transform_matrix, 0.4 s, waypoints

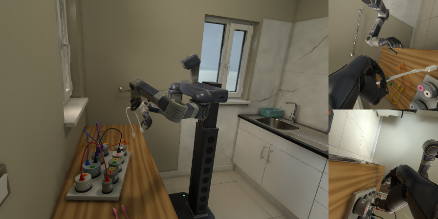R 350 -169 980, 60 58 -54, -70 72 0, 24, tips 15 20 124, 15 74 126, 7 44 74, -10 40 66, -21 39 60. L 459 13 1174, 38 -26 -89, 57 82 0, 0, tips 17 -39 108, 19 -54 109, 7 -45 62, -10 -43 56, -22 -42 51. Base. Camera 613 1180 1504, -29 -92 -26, -96 29 6
right matrix: -0.388 -0.697 0.603 0.350 -0.378 0.718 0.585 -0.169 -0.840 -0.001 -0.542 0.980; gripper: 0.024; thumb: 0.015 0.020 0.124; index: 0.015 0.074 0.126; middle: 0.007 0.044 0.074; ring: -0.010 0.040 0.066; little: -0.021 0.039 0.060
left matrix: -0.730 0.572 0.375 0.459 0.510 0.820 -0.259 0.013 -0.456 0.003 -0.890 1.174; gripper: 0.000; thumb: 0.017 -0.039 0.108; index: 0.019 -0.054 0.109; middle: 0.007 -0.045 0.062; ring: -0.010 -0.043 0.056; little: -0.022 -0.042 0.051
base: 0.000 0.000 0.000

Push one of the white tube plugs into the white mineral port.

right matrix: -0.387 -0.696 0.605 0.349 -0.380 0.718 0.583 -0.166 -0.840 -0.004 -0.543 0.980; index: 0.014 0.074 0.126; middle: 0.007 0.044 0.073; little: -0.021 0.039 0.059
left matrix: -0.727 0.582 0.365 0.459 0.520 0.813 -0.260 0.015 -0.448 0.000 -0.894 1.174; thumb: 0.019 -0.055 0.099; index: 0.022 -0.040 0.100; middle: 0.007 -0.046 0.062; ring: -0.010 -0.043 0.055
base: 0.000 0.001 -0.001
